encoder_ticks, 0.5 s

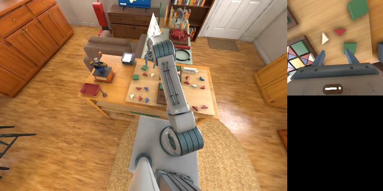R joints -27 60 -14 63 14 59 28, 679 229 93, -1 0 -100, 26 97 0, 67. Torso joints 536. Base. Camera -12 163 757, 47 9 -88, 19 -98 0
1741,2736,1893,2763,2209,2718,2362,67,536,0,0,2048

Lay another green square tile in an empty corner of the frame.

1732,2909,1887,2460,2216,2843,2479,67,536,0,0,2048
